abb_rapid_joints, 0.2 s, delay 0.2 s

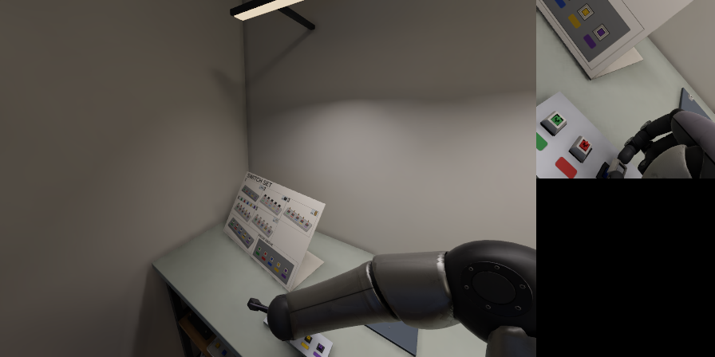R joints 136 11 38 117 -97 -58 134, 476 -47 26, 4 5 -100, 81 -59 0, 5, tips 15 25 91, 16 48 92, 6 37 56, -8 35 49. Torso joints 710. Base. Camera 144 6 562, 93 7 -36, 7 -100 0
MoveAbsJ [135.5,10.5,37.8,116.9,-97.1,-58.1,134.1], vmax, fine, tool0;
g_MoveTo 4.6;
Set_thumb [15.2,25.4,90.5];
Set_index [15.8,48.2,92.4];
Set_middle [5.7,37.1,55.8];
Set_ring [-8.4,34.8,49.4];
Set_torso [710.0];
Set_base [0.0,0.0,0.0];

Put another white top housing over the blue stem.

MoveAbsJ [134.2,10.8,38.1,117.1,-98.9,-58.4,134.8], vmax, fine, tool0;
g_MoveTo 0.0;
Set_thumb [14.9,27.8,89.0];
Set_index [16.4,43.7,90.2];
Set_middle [5.7,37.0,56.4];
Set_ring [-8.4,34.9,49.4];
Set_base [0.0,0.2,0.0];
